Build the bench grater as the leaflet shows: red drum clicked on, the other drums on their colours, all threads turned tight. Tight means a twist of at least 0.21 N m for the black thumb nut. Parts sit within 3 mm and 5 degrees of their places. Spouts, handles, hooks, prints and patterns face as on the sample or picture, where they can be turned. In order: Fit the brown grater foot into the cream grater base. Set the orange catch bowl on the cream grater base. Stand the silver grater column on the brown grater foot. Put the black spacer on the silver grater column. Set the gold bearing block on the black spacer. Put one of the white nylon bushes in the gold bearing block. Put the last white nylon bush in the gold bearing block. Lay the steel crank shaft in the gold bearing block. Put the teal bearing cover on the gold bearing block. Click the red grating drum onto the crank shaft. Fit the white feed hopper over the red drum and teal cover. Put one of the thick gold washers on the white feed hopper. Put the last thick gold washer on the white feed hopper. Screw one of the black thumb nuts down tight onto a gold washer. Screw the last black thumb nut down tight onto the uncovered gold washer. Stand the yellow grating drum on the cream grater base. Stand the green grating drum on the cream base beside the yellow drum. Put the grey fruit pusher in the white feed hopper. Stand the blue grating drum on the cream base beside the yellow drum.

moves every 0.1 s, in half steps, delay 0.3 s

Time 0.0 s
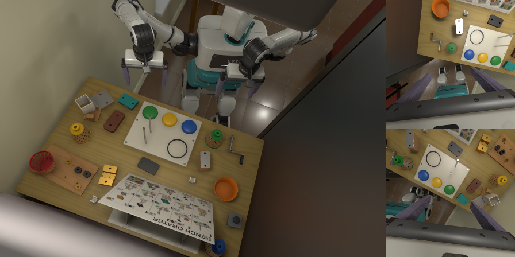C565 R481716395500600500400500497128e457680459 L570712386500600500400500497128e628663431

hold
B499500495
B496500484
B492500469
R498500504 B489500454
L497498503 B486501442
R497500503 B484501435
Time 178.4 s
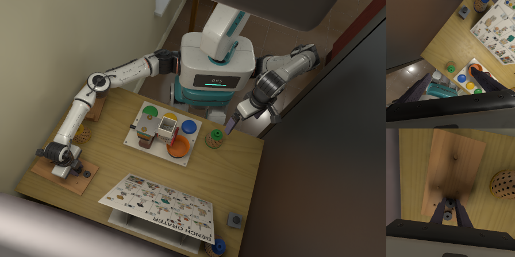C565 R408788321500600500532500595029e434719391 L574705350500600500414500448128e625663399

R501472502
R509452506500496500500
R520438510500488500500
R536430518500476500500
R555430526500468500500
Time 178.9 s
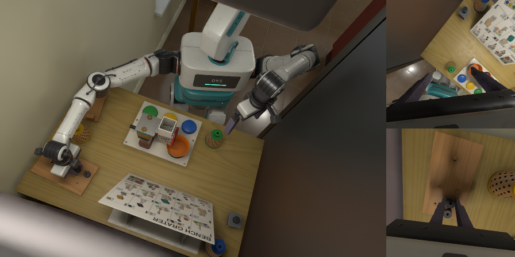C565 R409784321500600500532500595029e434718392 L574705350500600500414500448128e625663399

R567436535500460500500
R575444539502454499500
R579446538503450498500e490484530
R580444540503450498500
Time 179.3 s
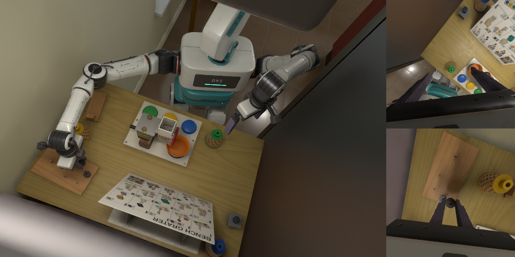C565 R418769326499600499512501599029e431713398 L574705350500600500414500448128e625663399

R581444541502450499500
R581444541500450497500
R580444540503450498500
R580444540503450498500
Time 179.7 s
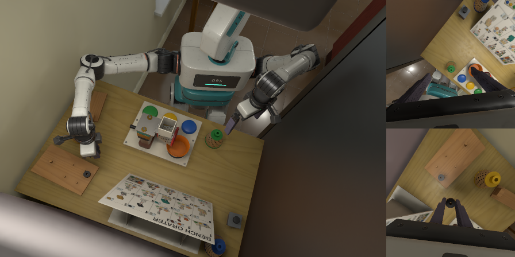C565 R435756335499600499475500597029e428710406 L574705350500600500414500448128e625663399

R582444539502450499500
R580446540502452499500e513464500
R580450540502450499500e518448507
R580454540502450499500e519450506
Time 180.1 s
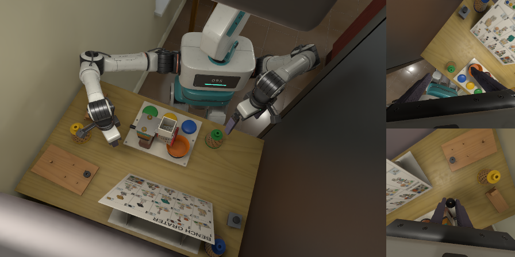C565 R452744343499600499441500581029e428707408 L574705350500600500414500448128e625663399

R577470539502454499500e516468498
R569492535502458499500e512482496
R552512526502468499500
R535522516500478497500
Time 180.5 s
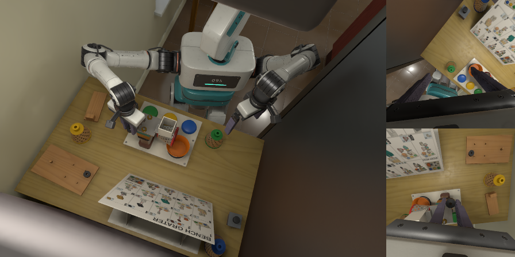C565 R470733352499600499415500553029e431698409 L574705350500600500414500448128e625663399

R518524507
R507520502502498499500
R500514500
hold
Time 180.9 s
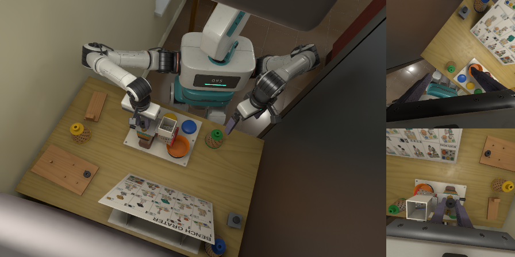C565 R480736357500600499406500533029e433696409 L574705350500600500414500448128e625663399

R500502500
hold
hold
hold
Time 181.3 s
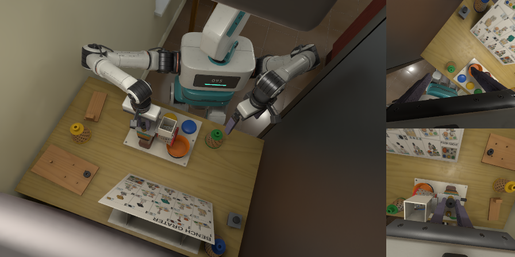C565 R481738357500600500406500533029e432698408 L574705350500600500414500448128e625663399

R499502498500498500500
R499506498
R499508498
R500510500
R500512500
R500512500
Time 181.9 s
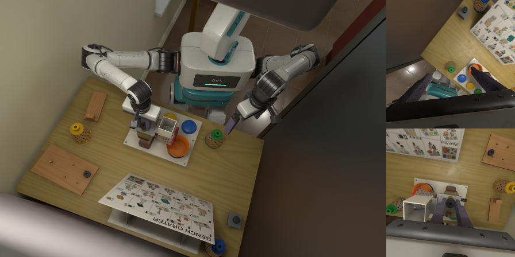C565 R480739357500600500405500532029e432698408 L574705350500600500414500448128e625663399

R500508500
R500508500
hold
hold
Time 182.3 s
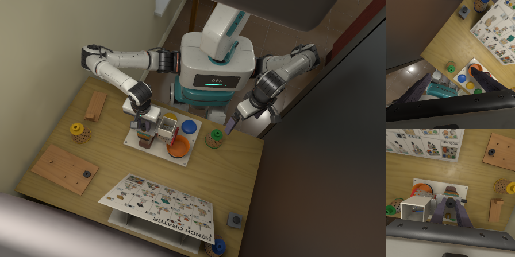C565 R480741357499600500405500532029e431699408 L574705350500600500414500448128e625663399

R501500502499542498500
R501500502499586498500e500490510
R501500502499602498500
R501500502499602498500
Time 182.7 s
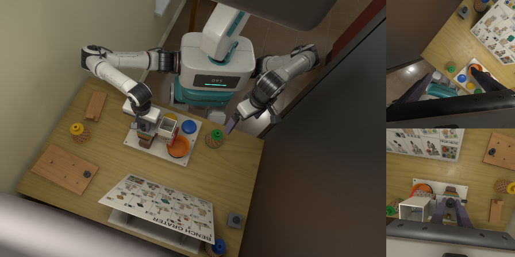C565 R480742357500600500407500536029e431699408 L574705350500600500414500448128e625663399

R501500502499602498500e502490509
R501500502499604498500
R501500502499604498500
R501500502499602498500e504486512
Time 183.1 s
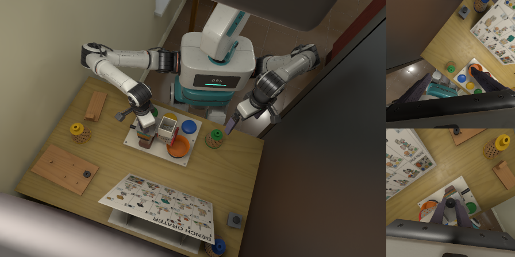C565 R480742357500600500458500591029e431698410 L574705350500600500414500448128e625663399

R503500500499602498500
R503500500499602498500e498502501
R501500502500602500500
R501500502500602500500
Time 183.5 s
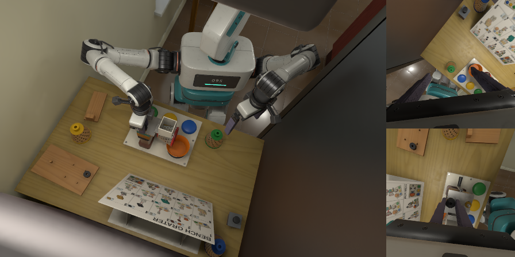C565 R480742357500600500535500594029e432695412 L574705350500600500414500448128e625663399

R501500502500604500500e498504501
R501500502500604500500
R501500502500602500500
R501500502500602500500e499502498
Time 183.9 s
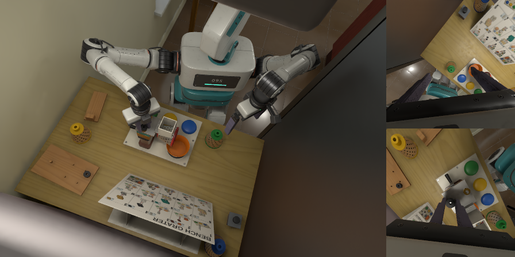C565 R480742357500600500591500542029e432694412 L574705350500600500414500448128e625663399

R501500502500602500500
R501500502500602500500e499504498
R501500502500604500500
R501500502500604500500
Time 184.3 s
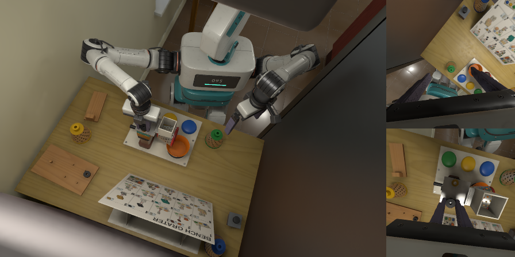C565 R480742357500600500594500466029e432694412 L574705350500600500414500448128e625663399

R501500502502602499500e499502498
R501500502502602499500
R501500502500602500500
R501500502502596499500
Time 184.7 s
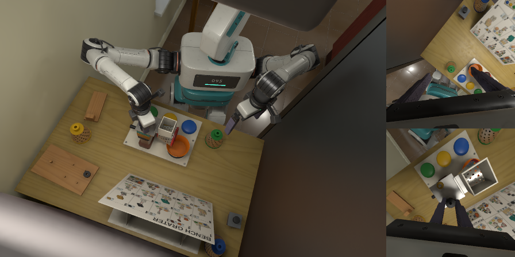C565 R480742357500600499542499409029e432694412 L574705350500600500414500448128e625664399

R501500502502560499500
hold
hold
R501500502500500500500
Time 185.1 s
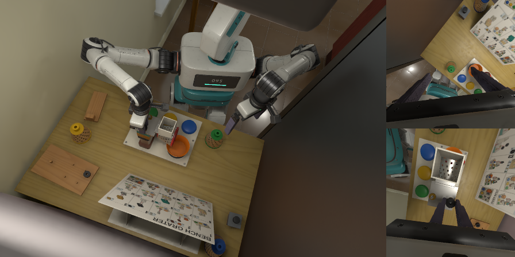C565 R480742357500600499472499404029e432694412 L574705350500600500414500448128e625663399

hold
hold
R501500502500500500510
R501500502502496499508
R501500502500456500500
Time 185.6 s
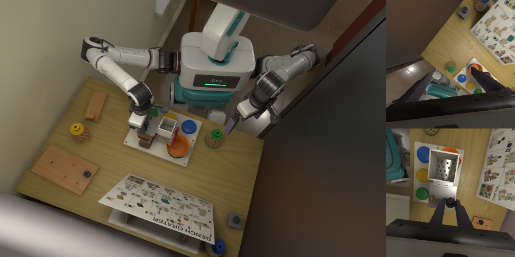C565 R480742357500600499468499405029e432693413 L574705350500600500414500448128e625663399

R501500502500412500500e496508495
R499500498500394500500
R499500498500394500500
R500500500500394500500
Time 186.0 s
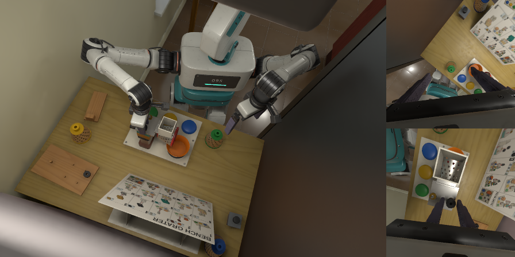C565 R481742357500600499490499400039e432694412 L574705350500600500414500448128e625663399

R500500500500392500500e496510495
R500500500500392500500
R500500500500392500500
R500500500500392500500e498508497
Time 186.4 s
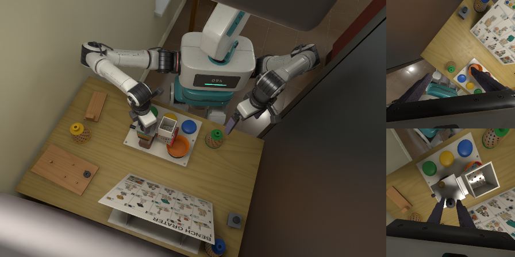C565 R480742357500600500566500425037e431697410 L574705350500600500414500448128e625663399

R500500500500392500500
R500500500500392500500
R500500500500392500500
R500500500499392498500e498508497
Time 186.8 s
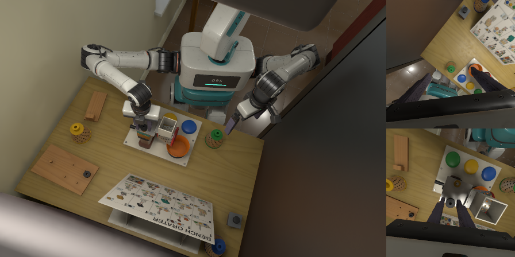C565 R480742357500600500600500498037e431699409 L574705350500600500414500448128e625663399

R500500500499392498500
R500500500498392501500
R500500500498392501500
R500500500500392500500e499506496
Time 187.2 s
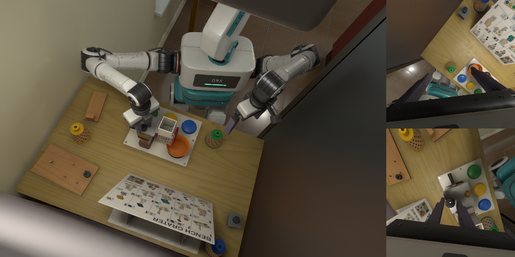C565 R480742357501600500570500572037e431701407 L574705350500600500414500448128e625663399

R500500500500392500500
R500500500500394500500
R500502500500394500500e501506494
R499500498498392501500
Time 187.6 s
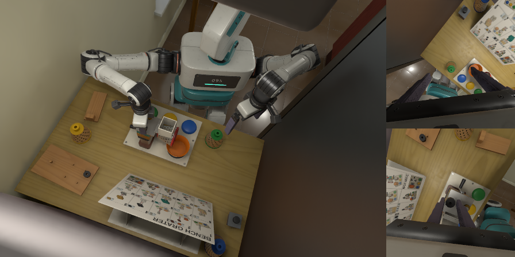C565 R480742357500600499494501600037e430703406 L574705350500600500414500448128e625663399

R500500500498392501500
R500500500501392502500
R500500500501392502500e501506494
R500500500500392500500
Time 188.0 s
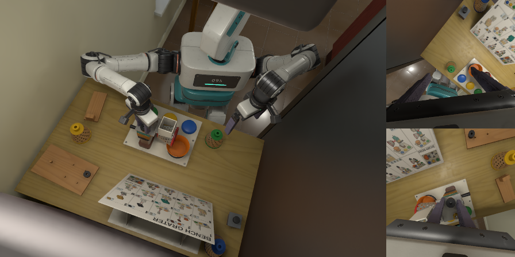C565 R480742357500600499423501564037e430705405 L574705350500600500414500448128e625663399

R500500500500398500483
R500500500500432500500e500500500
R500500500498468501500
hold
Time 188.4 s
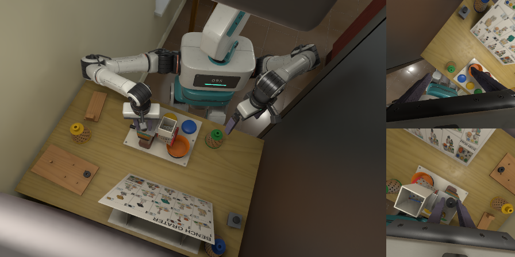C565 R480742357500600500401500488037e430707404 L574705350500600500414500448128e625663399

R501500502500498500500
hold
hold
hold
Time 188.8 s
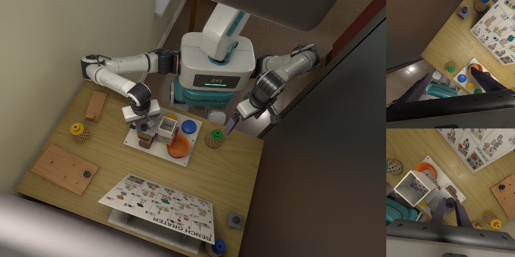C565 R480742357500600499406500465029e430707404 L574705350500600500414500448128e625663399

hold
R501500502500546500500
R501500502500592500500
R501500502500608500500
R501500502500608500500e500488507
R501500502500608500500
R501500502502608499500
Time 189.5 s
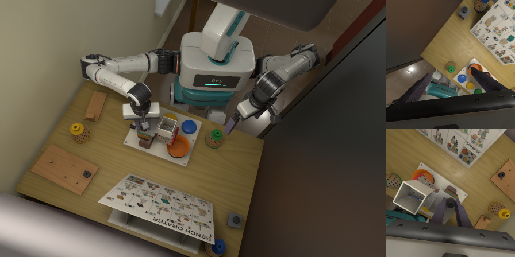C565 R480742357500600499400500498029e430707404 L574705350500600500414500448128e625663399

R501500502502608499500e502490506
R501500502500606500500
R501500502500606500500
R501500502502602499500
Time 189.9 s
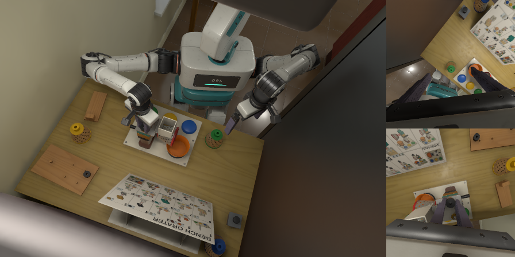C565 R480742357500600499431501572029e430705405 L574705350500600500414500448128e625663399

R501500502502578499500e499490508
R501500502500550500500
R501500502500538500500
R501500502502536499500
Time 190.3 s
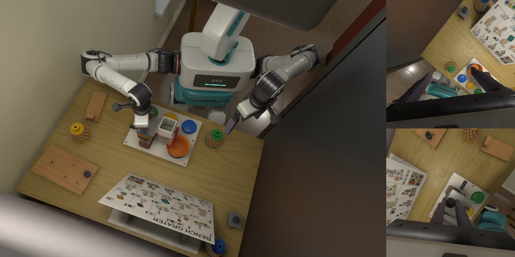C565 R480742357500600499503501600029e430704406 L574705350500600500414500448128e625663399

R501500502500534500500
R501500502500540500500
R501500502500566497500
R501500502500592497500e500492507
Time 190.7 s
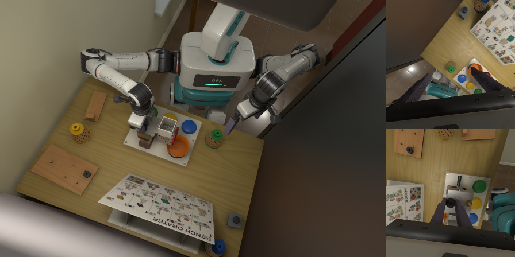C565 R480742357500600499537501593029e430702407 L574705350500600500414500448128e625663399

R501500502502604499500
R501500502500602500500
R501500502500578500500
R501500502502550499500
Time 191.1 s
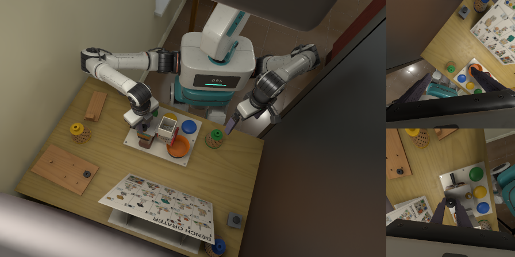C565 R480743357500600499577500564029e430701408 L574705350500600500414500448128e625663399

R501500502502538499500e502492506
R501500502502536499500
R501500502502534499500
R501500502502540499500
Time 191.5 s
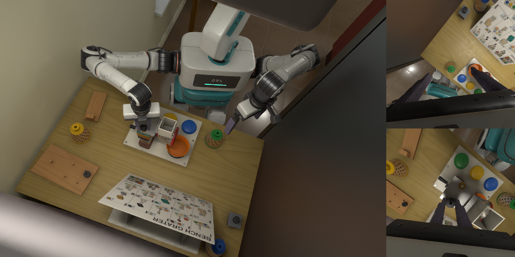C565 R480743357500600499599500510029e431700408 L574705350500600500414500448128e625663399

R501500502500566497500
R501500502500592497500
R501500502500604497500e503486510
R501500502500608497500
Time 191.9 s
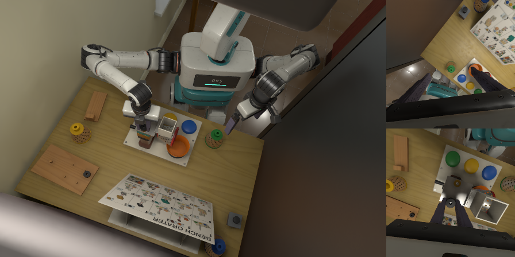C565 R480743357499600499598500481029e431699409 L574705350500600500414500448128e625663399

R503500500500608497500
R503500500500606497510
R503500500500606497509e503486510
R501500502499594498500
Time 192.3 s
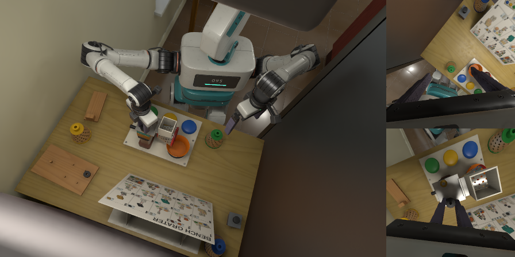C565 R480743357499600499559500419029e432696411 L574705350500600500414500448128e625663399

R501500502499520498500
R500500500500440500500
R499500498500406500500
R500500497500400500500e498510494
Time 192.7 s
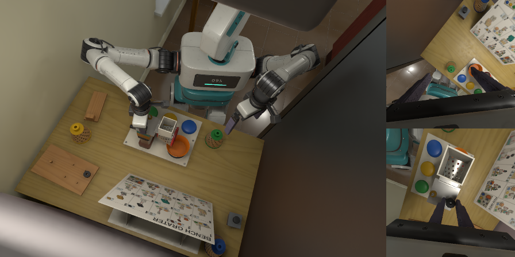C565 R480743357500600499485499401038e432694412 L574705350500600500414500448128e625663399

R500500500500398500500
R500498500500398500500
R500500500500400500500e496508495
R500500500500400500500
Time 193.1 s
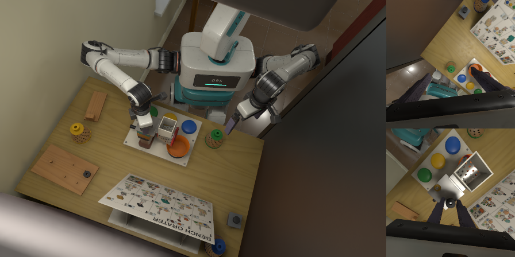C565 R480743357500600499542499409038e432696411 L574705350500600500414500448128e625663399

R500500500498400501500
R500500500500400500500
R500500500500398500500e498508497
R500500500500398500500
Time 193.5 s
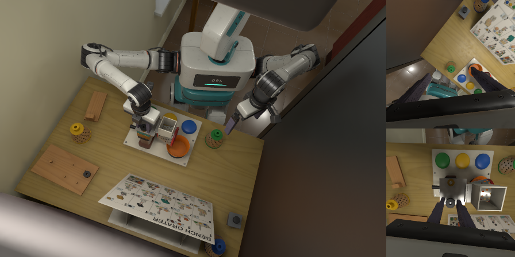C565 R480742357500600500594500465038e431698409 L574705350500600500414500448128e625663399

R500500500500400500500
R500500500500400500500
R500500500500400500500e499506498
R500500500500400500500
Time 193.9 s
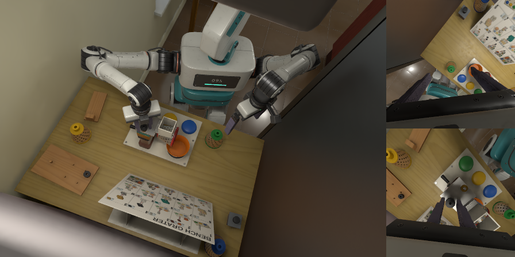C565 R480742357500600500592500540038e431701408 L574705350500600500414500448128e625663399

R500500500500398500500
R500500500500398500500e499506496
R500500500500400500500
R500500500500400500500
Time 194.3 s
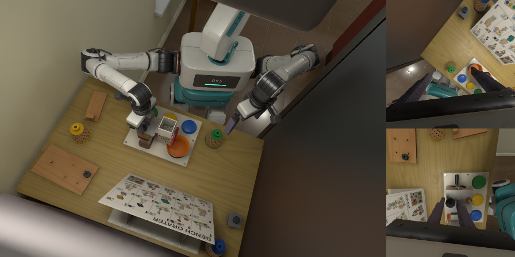C565 R480742357500600499538500592038e430703407 L574705350500600500414500448128e625664399

R500502500500400500500
R500500500500400500500e499504498
R500500500500398500500
R500500500498398501500
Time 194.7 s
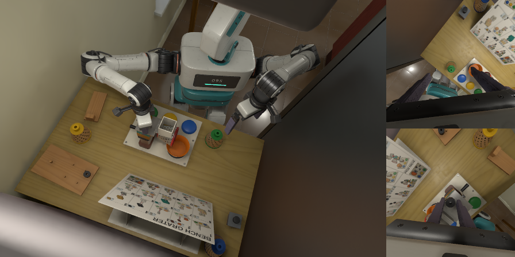C565 R480742357500600500463500593038e430705405 L574705350500600500414500448128e625663399

R500500500498400501500
R500500500500400500500e500504497
R500500500500400500500
R500500500500406500483
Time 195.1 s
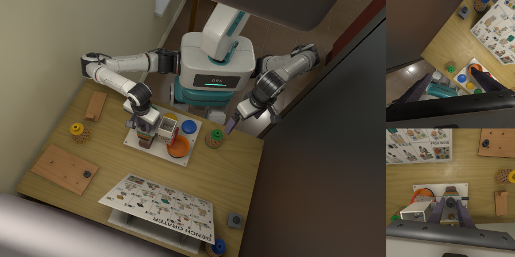C565 R480743357500600499409500540038e430706404 L574705350500600500414500448128e625663399

R500500500500440500500
R500500500500476500500
R500500500498492501500
R503500500500496500500
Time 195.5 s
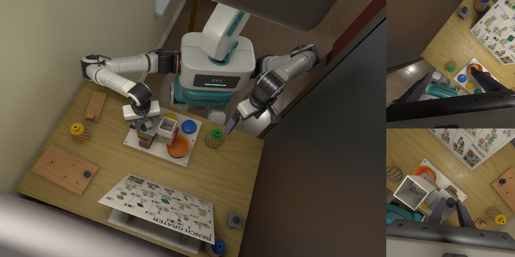C565 R480743357501600499405500468038e430708403 L574705350500600500414500448128e625663399

R503500500500496500500
R503500500500496500500
hold
hold
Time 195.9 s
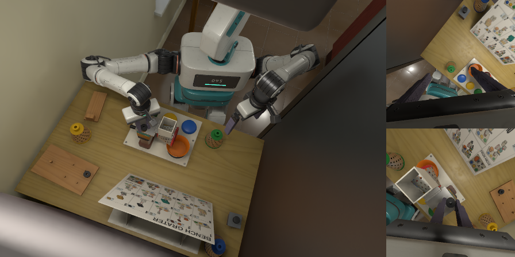C565 R480742357500600499410500456029e430708403 L574705350500600500414500448128e625663399

R503500500500542500500e501490504
R503500500500586500500
R503500500500602500500
R503500500502602499500
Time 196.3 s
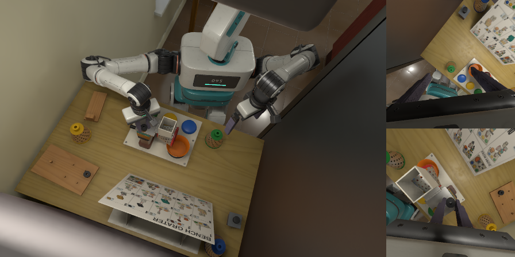C565 R480742357500600499411500455029e430708403 L574705350500600500414500448128e625663399

R503500500502604499500e500490507
R503500500502604499500
R502500499502602499500
R502500499502602499500
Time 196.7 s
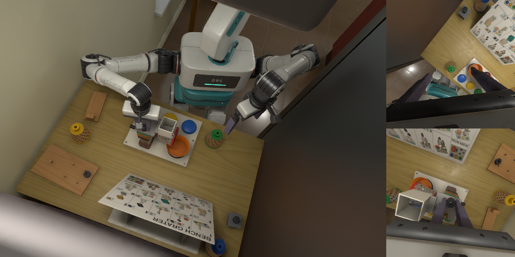C565 R480743357500600499403500522029e430707404 L574705350500600500414500448128e625663399

R500500500500602500500e500488507
R501500502500600500500
R501500502500602500500
R501500502502602499500
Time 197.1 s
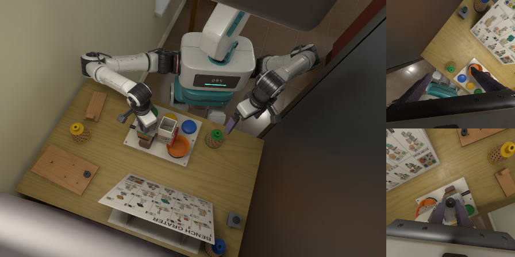C565 R480743357500600499447500585029e430705405 L574705350500600500414500448128e625663399

R501500502500602497500e502490509
R501500502499602498500
R501500502502600499500
R501500502502600499500
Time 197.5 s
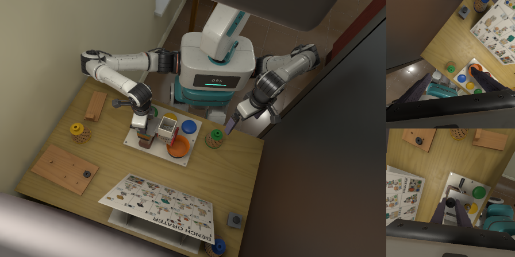C565 R480743357500600499522501598029e430703406 L574705350500600500414500448128e625663399

R501500502502602499500e502486509
R501500502502602499500
R501500502500602497500
R503500500500602497500
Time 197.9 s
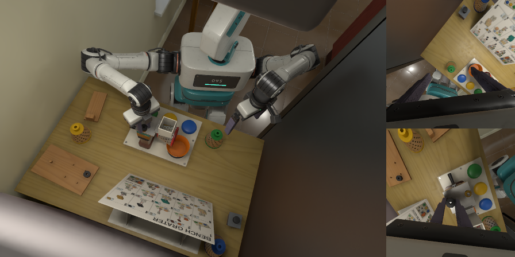C565 R480743357500600499584501555029e431702407 L574705350500600500414500448128e625664399

R503500500500602497500e502490509
R503500500500602497500
R503500500499600498500
R503500500499600498500
